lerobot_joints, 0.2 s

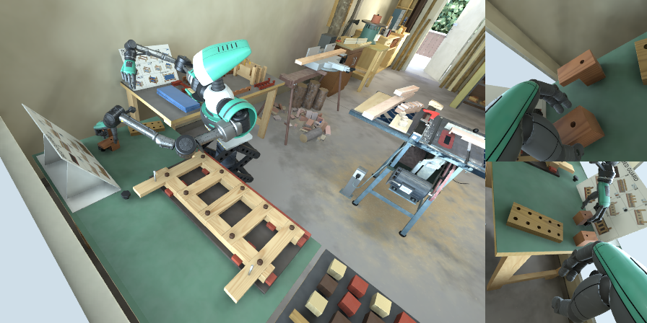R joints 114 99 -81 97 124 -92 -59, 402 -451 168, 1 0 -100, 43 90 0, 31, tips 15 24 125, 23 69 126, 6 70 125, -10 40 66, -22 39 59. L joints 85 5 -57 65 67 -72 -15, 622 -103 65, 1 -1 -100, -44 90 -1, 55, tips 15 -12 124, 24 -82 125, 6 -82 125, -10 -40 66, -21 -39 60. Torso joints 161. Base. Camera 703 1003 849, -51 -57 -65, -82 55 16
{"right_j1.pos": 114.2, "right_j2.pos": 98.6, "right_j3.pos": -80.9, "right_j4.pos": 97.1, "right_j5.pos": 124.2, "right_j6.pos": -91.8, "right_j7.pos": -59.4, "right_grip.pos": 32, "right_thumb_x.pos": 14.8, "right_thumb_y.pos": 23.6, "right_thumb_z.pos": 124.7, "right_index_x.pos": 23.3, "right_index_y.pos": 69.5, "right_index_z.pos": 125.8, "right_middle_x.pos": 6.5, "right_middle_y.pos": 69.8, "right_middle_z.pos": 125.2, "right_ring_x.pos": -9.9, "right_ring_y.pos": 40.5, "right_ring_z.pos": 65.7, "right_little_x.pos": -21.8, "right_little_y.pos": 39.0, "right_little_z.pos": 59.2, "left_j1.pos": 84.7, "left_j2.pos": 4.7, "left_j3.pos": -56.5, "left_j4.pos": 64.5, "left_j5.pos": 67.2, "left_j6.pos": -71.6, "left_j7.pos": -15.5, "left_grip.pos": 57, "left_thumb_x.pos": 15.1, "left_thumb_y.pos": -12.0, "left_thumb_z.pos": 124.2, "left_index_x.pos": 24.0, "left_index_y.pos": -82.0, "left_index_z.pos": 125.4, "left_middle_x.pos": 6.2, "left_middle_y.pos": -81.9, "left_middle_z.pos": 125.5, "left_ring_x.pos": -9.7, "left_ring_y.pos": -40.1, "left_ring_z.pos": 65.8, "left_little_x.pos": -21.2, "left_little_y.pos": -39.0, "left_little_z.pos": 59.6, "t1.pos": 161.2, "forward.pos": 0.0, "left.pos": 0.0, "turn_left.pos": 0.0}

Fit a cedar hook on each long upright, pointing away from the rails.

{"right_j1.pos": 114.2, "right_j2.pos": 98.6, "right_j3.pos": -80.9, "right_j4.pos": 97.1, "right_j5.pos": 124.2, "right_j6.pos": -91.8, "right_j7.pos": -59.4, "right_grip.pos": 33, "right_thumb_x.pos": 14.7, "right_thumb_y.pos": 23.6, "right_thumb_z.pos": 124.7, "right_index_x.pos": 23.3, "right_index_y.pos": 69.4, "right_index_z.pos": 125.8, "right_middle_x.pos": 6.5, "right_middle_y.pos": 69.8, "right_middle_z.pos": 125.2, "right_ring_x.pos": -9.9, "right_ring_y.pos": 40.2, "right_ring_z.pos": 65.7, "right_little_x.pos": -21.4, "right_little_y.pos": 39.0, "right_little_z.pos": 59.0, "left_j1.pos": 83.2, "left_j2.pos": 4.8, "left_j3.pos": -57.0, "left_j4.pos": 64.4, "left_j5.pos": 66.6, "left_j6.pos": -70.2, "left_j7.pos": -16.0, "left_grip.pos": 43, "left_thumb_x.pos": 15.1, "left_thumb_y.pos": -22.0, "left_thumb_z.pos": 124.2, "left_index_x.pos": 24.0, "left_index_y.pos": -74.0, "left_index_z.pos": 125.4, "left_middle_x.pos": 6.2, "left_middle_y.pos": -72.9, "left_middle_z.pos": 125.5, "left_ring_x.pos": -9.7, "left_ring_y.pos": -40.1, "left_ring_z.pos": 65.8, "left_little_x.pos": -20.9, "left_little_y.pos": -38.9, "left_little_z.pos": 59.4, "t1.pos": 161.2, "forward.pos": 0.0, "left.pos": -0.1, "turn_left.pos": 0.0}
